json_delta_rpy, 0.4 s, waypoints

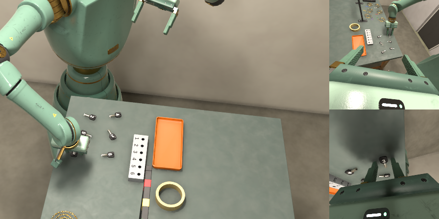R 382 -417 19, -19 30 -94, -85 -53 0, 38. L 339 -21 313, 22 -80 -56, -97 -25 -3, 110. Camera 1117 -1028 1346, -36 55 -75, 76 64 11

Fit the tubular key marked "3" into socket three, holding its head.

{"right": {"position": {"x": -0.5, "y": -0.5, "z": -2.8}, "rotation": {"roll": -0.1, "pitch": -0.1, "yaw": 0.0}}, "left": {"position": {"x": -0.4, "y": 0.1, "z": 0.0}}}
